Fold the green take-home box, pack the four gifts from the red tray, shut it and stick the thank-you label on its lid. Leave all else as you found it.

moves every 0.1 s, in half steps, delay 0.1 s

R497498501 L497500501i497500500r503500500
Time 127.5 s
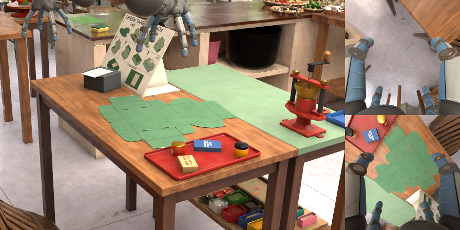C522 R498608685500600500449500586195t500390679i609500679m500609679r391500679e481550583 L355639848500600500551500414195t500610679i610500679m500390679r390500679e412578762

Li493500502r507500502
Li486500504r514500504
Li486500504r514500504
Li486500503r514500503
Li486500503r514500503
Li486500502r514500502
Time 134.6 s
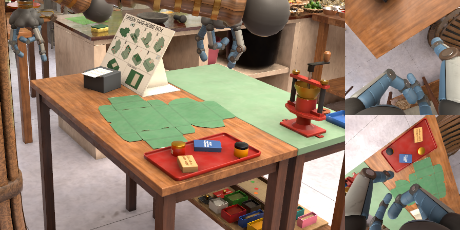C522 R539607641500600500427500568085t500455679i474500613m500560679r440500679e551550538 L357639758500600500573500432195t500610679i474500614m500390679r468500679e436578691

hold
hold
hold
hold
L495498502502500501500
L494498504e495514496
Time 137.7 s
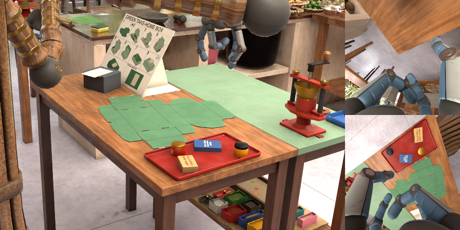C522 R539607641500600500427500568085t500455679i474500613m500560679r440500679e551550538 L365636772475592531566539436195t500610679i474500614m500390679r468500679e393632665

L544500483513504495500e448526470
L546504478510506494500e452524470
L546510474508506493500e454520471
L545512471506506492500e457518470
L543516467503506493500e460516472
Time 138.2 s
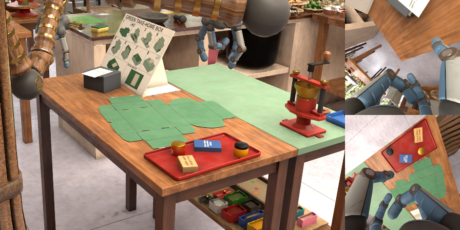C522 R539607641500600500427500568085t500455679i474500613m500560679r440500679e551550538 L379636768480587544565546439195t500610679i474500614m500390679r468500679e379639656

L540518464503508493500e464514474
L538518463501506494500e468512474
L535518466499506493500e473508478
L529518467499506493500e475506479
L524516469498504495500e477506482
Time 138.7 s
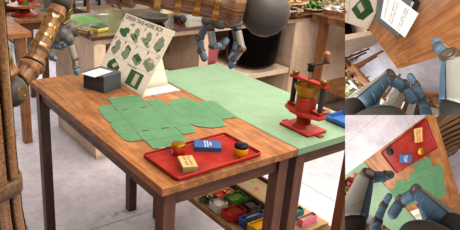C522 R539607641500600500427500568085t500455679i474500613m500560679r440500679e551550538 L390640759486587547564544437195t500610679i474500614m500390679r468500679e369643648

L520514472498504495500
L516512477
L513508482497502496500
L508506488
hold
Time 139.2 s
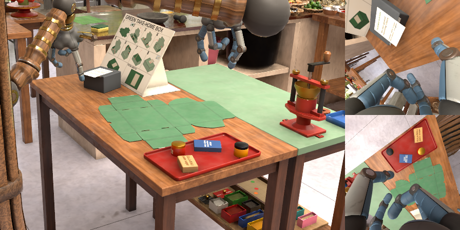C522 R539607641500600500427500568085t500455679i474500613m500560679r440500679e551550538 L397645751492588547564540434195t500610679i474500614m500390679r468500679e363644644

hold
hold
L498498499501500498500
L504500497
L514500498499502497500
L530500499498504495500
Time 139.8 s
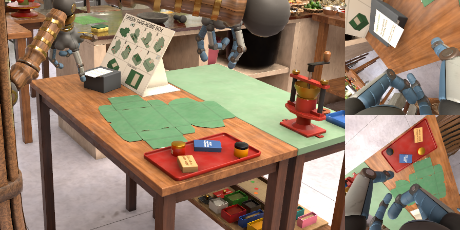C522 R539607641500600500427500568085t500455679i474500613m500560679r440500679e551550538 L398645750493588546564540434195t500610679i474500614m500390679r468500679e363644643

L545500500497506492500
L561500498498508490500
L576496495497510488500
L587496491495512487500e524494523
L597494487494512486500e527492527
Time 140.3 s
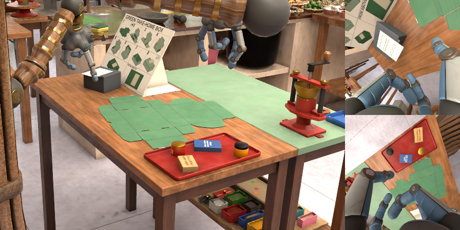C522 R539607641500600500427500568085t500455679i474500613m500560679r440500679e551550538 L413645750502590544562533429195t500610679i474500614m500390679r468500679e368643646

L605490485494514484500e532490526
L618486477494516481500e535488528
L623484471491516482500e536486531
L628480465491518482500e538484536
L631478459490520484500e540482537
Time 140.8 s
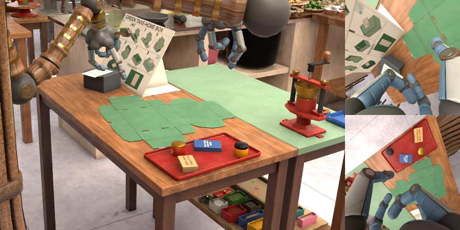C522 R539607641500600500427500568085t500455679i474500613m500560679r440500679e551550538 L441643745518591538557522421195t500610679i474500614m500390679r468500679e376641653

L630476452490520484500e539480539
L627474444489520486500e538476541
L621476439488520488500e536476544
L615476433487522489500e537472547
L603480430486520493500e536470549
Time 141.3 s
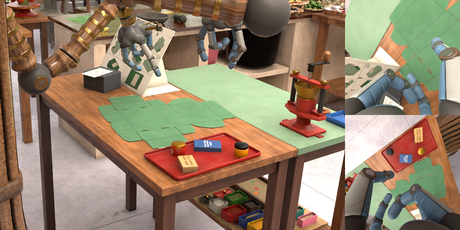C522 R539607641500600500427500568085t500455679i474500613m500560679r440500679e551550538 L481637729536590523543506410195t500610679i474500614m500390679r468500679e387635664

L593484427486520497500e534466550
L582490427487518500500e532466549
L571496428486516502500e529464550
L556504431486514506500e524464552
L543510439487512509500e522460551
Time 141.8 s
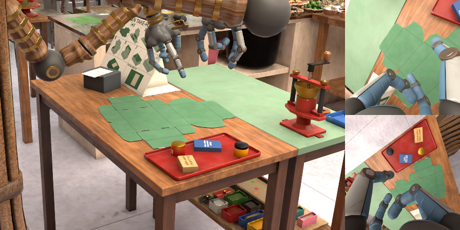C522 R539607641500600500427500568085t500455679i474500613m500560679r440500679e551550538 L506634709538592506527495404195t500610679i474500614m500390679r468500679e396626676

L530518443488510512500e520460550
L519524451490508515500e518460551
L506530461491506518500e516460550
L497534470491502518500e512458548
L487536480492500521500e509458546
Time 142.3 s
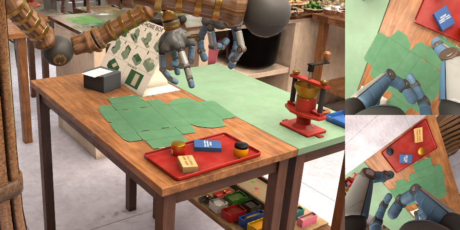C522 R539607641500600500427500568085t500455679i474500613m500560679r440500679e551550538 L513640694525597495521490403195t500610679i474500614m500390679r468500679e401616689

L478538490494498522500e509458542
L472540498494496522500e505460540
L468538502496494522500e506462538
L464536509498492521500e505464536
L463534516499492520500e502466532
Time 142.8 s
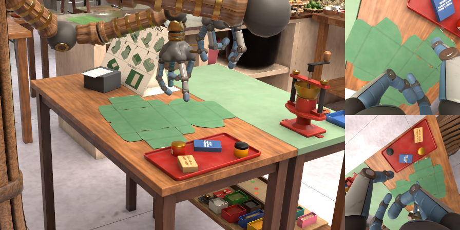C522 R539607641500600500427500568085t500455679i474500613m500560679r440500679e551550538 L508651691505600491526490404195t500610679i474500614m500390679r468500679e402606700

L464530520499492520500e502468528
L464526520498490517500e504470524
L465522521499490515500e500472522
L468520520500492513500e502476519
L472516516501494512500e505480513
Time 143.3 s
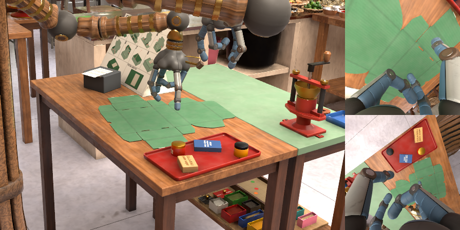C522 R539607641500600500427500568085t500455679i474500613m500560679r440500679e551550538 L498660696489599491536496407195t500610679i474500614m500390679r468500679e401599708

L475512515502494510500e504484511
L481508511501496507500e503486508
L487504509500496504500e505490504
L491500505e505494503
hold
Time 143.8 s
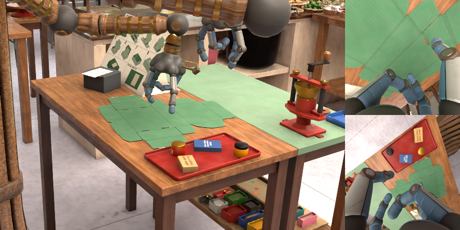C522 R539607641500600500427500568085t500455679i474500613m500560679r440500679e551550538 L492663700481598491540500409195t500610679i474500614m500390679r468500679e401595711

hold
L498498499
hold
Re502490505
Re505464504
Re506444501
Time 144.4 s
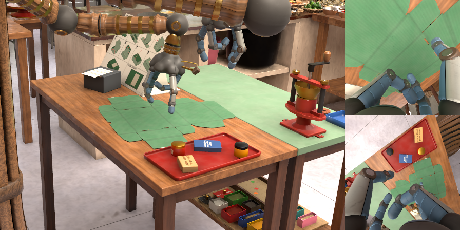C522 R539607641500600500427500568085t500455679i474500613m500560679r440500679e551549538 L492663700481598491541500409195t500610679i474500614m500390679r468500679e401595711

Re505434503
Re504438502
Re502436505 Le505496498
Re500438504
Re497434510
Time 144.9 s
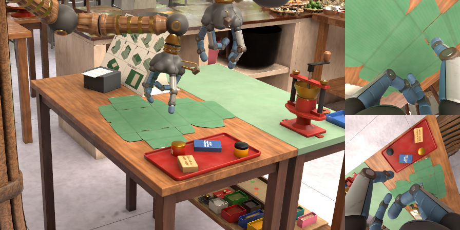C522 R539607641500600500427500568085t500455679i474500613m500560679r440500679e552532537 L492663700481598491541500409195t500610679i474500614m500390679r468500679e401595711

Re496436513
Re494440517
Re492440516
Re490440515
Re489442519
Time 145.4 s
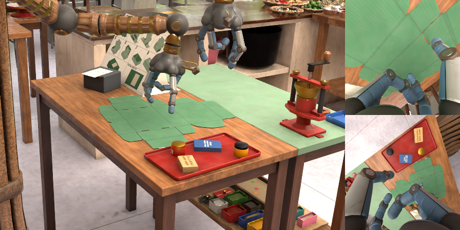C522 R539607641500600500427500568085t500455679i474500613m500560679r440500679e551514540 L492663700481598491541500409195t500610679i474500614m500390679r468500679e401595711

Re488444521
Re486446524
R496498500e485448526
Re486456524
hold
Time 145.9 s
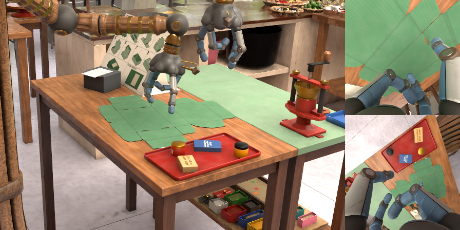C522 R539607641500600500427500568085t500455679i474500613m500560679r440500679e547497544 L492663700481598491541500409195t500610679i474500614m500390679r468500679e401595711

hold
hold
R473514505507516499500e512534495 L497520496
R446530514514532498500e516548494 L496542494
R429542519520540496500 L496550494
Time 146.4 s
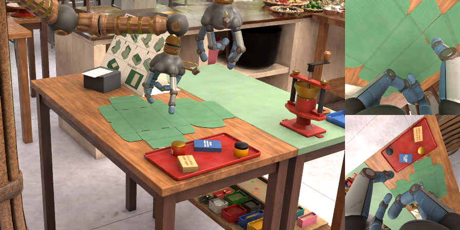C522 R537609641500600502430499572085t500455679i474500613m500560679r440500679e546496544 L492665700481598491541500409195t500610679i474500614m500390679r468500679e401596711

R423544521522544495500e512538512 L496544498
R421546520521544497500e514550516 L496534500
R426544520521542497500e514556527 L497522501
R429544519520542496500 L497514501
R426546520521544497500 L498512499
